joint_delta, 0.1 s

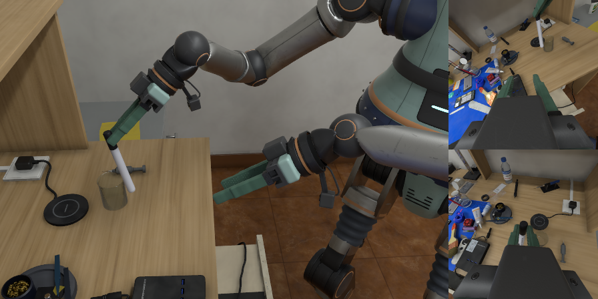R joints 18 44 3 108 22 -81 43, 533 -472 229, 67 -32 -67, -53 -83 -14, 15. L joints 81 1 -98 85 -143 38 -140, 491 -217 213, 49 -68 -56, -87 -43 -24, 42. Torso joints 359. Camera 892 135 697, -60 -53 -60, -66 75 0

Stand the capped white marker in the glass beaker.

R506528499446481536464486
